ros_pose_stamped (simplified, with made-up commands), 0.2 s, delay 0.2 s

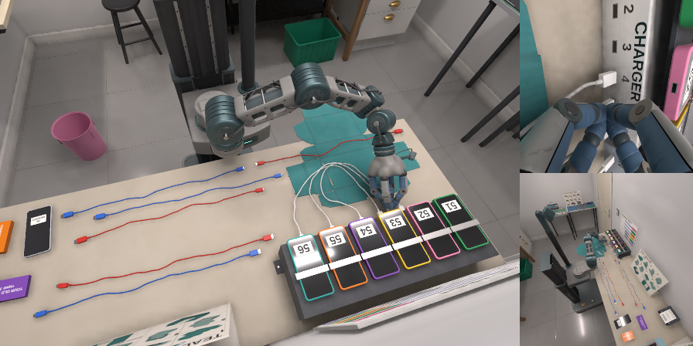R 559 460 863, 76 -2 -65, 44 -72 54, 0, tips 0 -9 158, 9 0 158, 0 9 159, -9 0 159. Base. Camera 779 -65 1668, -47 17 -86, 29 96 2
pose: {position: {x: 0.5594, y: 0.4599, z: 0.8629}, orientation: {x: 0.842, y: 0.337, z: 0.387, w: 0.166}}
gripper: {position: 0.0000}
thumb: {thumb_x: 0.0000, thumb_y: -0.0089, thumb_z: 0.1576}
index: {index_x: 0.0087, index_y: 0.0000, index_z: 0.1584}
middle: {middle_x: 0.0000, middle_y: 0.0090, middle_z: 0.1588}
ring: {ring_x: -0.0090, ring_y: 0.0000, ring_z: 0.1589}
base: {forward: 0.0000, left: 0.0000, turn_left: 0.000}

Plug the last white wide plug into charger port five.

pose: {position: {x: 0.5737, y: 0.4595, z: 0.8624}, orientation: {x: 0.841, y: 0.336, z: 0.391, w: 0.165}}
thumb: {thumb_x: 0.0000, thumb_y: 0.0200, thumb_z: 0.1367}
index: {index_x: -0.0342, index_y: 0.0000, index_z: 0.1214}
middle: {middle_x: 0.0000, middle_y: -0.0349, middle_z: 0.1208}
ring: {ring_x: 0.0351, ring_y: 0.0000, ring_z: 0.1208}
base: {forward: 0.0001, left: 0.0000, turn_left: -0.001}
